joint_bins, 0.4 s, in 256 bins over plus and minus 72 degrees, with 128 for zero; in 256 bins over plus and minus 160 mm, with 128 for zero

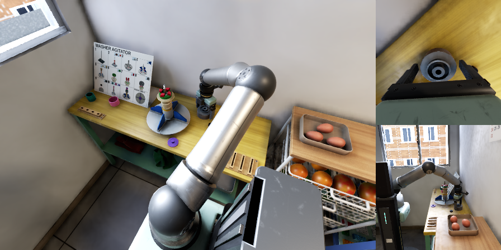R joints 111 58 49 91 -51 55 -106, 142 -566 26, 0 0 -100, -87 50 0, 105. Torso joints 426. Camera -37 80 712, 25 -58 -77, -92 -40 0

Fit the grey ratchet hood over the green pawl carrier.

128 128 128 128 128 128 128 177 128
